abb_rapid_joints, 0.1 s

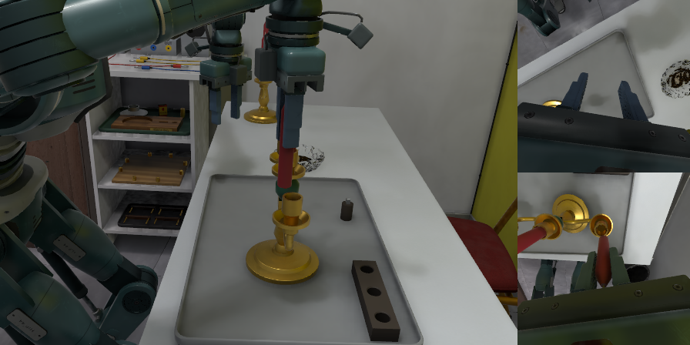R joints 122 57 -105 91 -73 102 23, 465 -333 295, 0 0 -100, 18 -98 0, 19. L joints 99 29 -89 111 -81 93 -143, 389 70 191, 0 0 -100, 71 70 0, 48. Torso joints 327. Base. Camera 372 -948 519, 8 91 -41, 100 -7 4
T_ROB_R: MoveAbsJ [121.8,57.0,-104.7,90.9,-72.9,101.8,23.1], vmax, fine, tool0;
T_ROB_R: g_MoveTo 19.0;
T_ROB_L: MoveAbsJ [98.6,29.2,-88.8,110.9,-81.1,92.5,-143.4], vmax, fine, tool0;
T_ROB_L: g_MoveTo 47.6;
Set_torso [326.8];
Set_base [0.0,0.0,0.0];

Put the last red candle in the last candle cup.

T_ROB_R: MoveAbsJ [120.7,56.1,-104.8,89.7,-73.3,100.8,22.7], vmax, fine, tool0;
T_ROB_R: g_MoveTo 14.1;
T_ROB_L: MoveAbsJ [98.5,29.2,-88.8,110.8,-81.1,92.5,-143.5], vmax, fine, tool0;
Set_base [0.1,-0.1,0.0];
